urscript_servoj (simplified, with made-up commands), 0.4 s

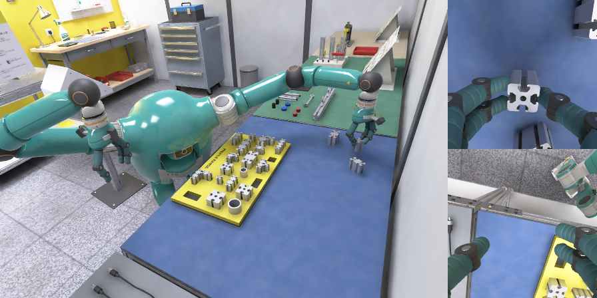R joints 157 89 -74 122 -48 108 112, 357 -218 211, 0 1 -100, -79 62 0, 67, tips 0 -43 146, 12 41 147, -12 41 147. L joints 106 112 -71 69 -76 95 -109, 449 643 63, 0 0 -100, -8 -100 0, 25, tips 0 22 145, 12 -20 146, -12 -20 146. Torso joints 256. Base. Camera 1081 -128 655, -79 27 -55, 39 91 -11
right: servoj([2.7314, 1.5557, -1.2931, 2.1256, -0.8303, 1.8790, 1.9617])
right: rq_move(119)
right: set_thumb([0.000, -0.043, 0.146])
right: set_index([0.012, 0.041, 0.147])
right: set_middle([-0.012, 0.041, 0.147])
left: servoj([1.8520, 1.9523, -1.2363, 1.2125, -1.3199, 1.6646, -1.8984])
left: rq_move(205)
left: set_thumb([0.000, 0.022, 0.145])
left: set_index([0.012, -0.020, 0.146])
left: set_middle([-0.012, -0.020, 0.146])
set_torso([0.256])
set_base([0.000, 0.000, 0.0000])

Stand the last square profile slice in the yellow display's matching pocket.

right: servoj([2.7322, 1.5555, -1.2927, 2.1245, -0.8299, 1.8799, 1.9615])
right: rq_move(118)
right: set_index([0.012, 0.042, 0.147])
left: servoj([2.0525, 2.1074, -1.2778, 1.6789, -1.2749, 1.7326, -1.8168])
left: rq_move(235)
left: set_thumb([0.000, 0.008, 0.140])
left: set_index([0.012, -0.008, 0.142])
left: set_middle([-0.012, -0.008, 0.142])
